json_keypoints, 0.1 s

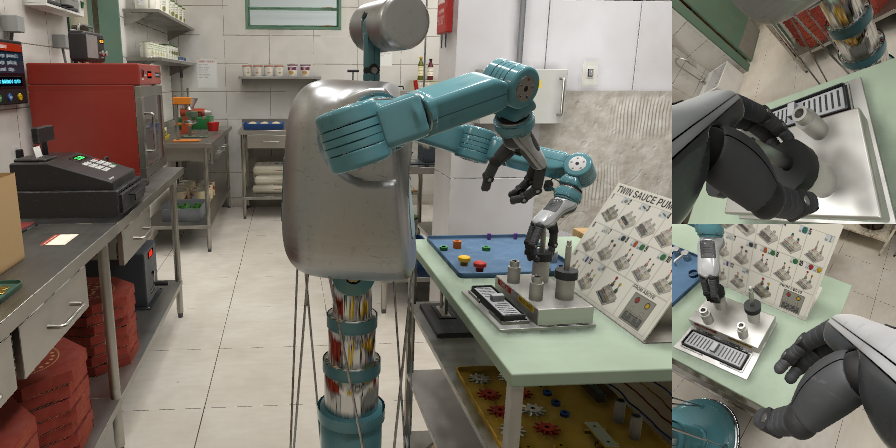R 258 -323 334, -35 43 -83, 94 13 -33, 40, tips 15 19 125, 21 74 125, 4 74 125. L 460 -2 120, 1 3 -100, 80 60 2, 55, tips 16 -11 125, 24 -81 125, 7 -81 125. Base. Camera -54 -1414 529, 1 97 -23, 100 -1 0
{"right": {"points": [300.4, -374.8, 433.9, 230.1, -326.7, 344.2, 286.5, -319.0, 324.3], "thumb": [15.2, 19.0, 124.6], "index": [21.1, 74.4, 125.1], "middle": [4.2, 74.0, 124.9]}, "left": {"points": [458.7, -5.4, 239.6, 489.7, 20.4, 120.5, 429.5, -24.7, 118.8], "thumb": [15.6, -11.1, 124.7], "index": [23.8, -81.4, 125.5], "middle": [6.7, -81.5, 125.1]}, "base": [0.0, 0.0, 0.000]}

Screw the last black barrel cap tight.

{"right": {"points": [300.6, -374.8, 433.9, 230.4, -326.7, 344.1, 286.6, -319.0, 324.4], "thumb": [15.3, 19.1, 124.6], "index": [21.1, 73.9, 125.2], "middle": [4.1, 73.6, 124.2]}, "left": {"points": [458.8, -5.5, 239.7, 488.8, 21.7, 120.6, 430.3, -26.2, 118.9], "thumb": [14.6, -11.3, 124.7], "index": [23.6, -81.7, 125.5], "middle": [6.7, -81.7, 125.1]}, "base": [0.0, -0.1, 0.000]}
